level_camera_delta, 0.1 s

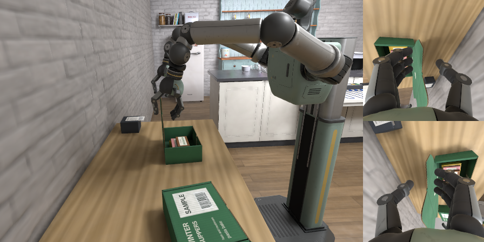R -116 265 1212, -26 95 -16, 97 26 -4, 43, tips 0 -31 144, 23 31 146, 0 30 146, -23 31 146. L -71 271 866, -27 96 11, -95 -25 -19, 49, tips 0 36 145, 23 -31 147, 0 -31 147, -23 -31 147. Base. Camera 541, -1 34 94, 100 3 0

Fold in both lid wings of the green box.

R501501500500500500502t500498500i500500500m500501500r500501500 L492497506500500501491t500492499i500503500m500503500r500503500 B500500500
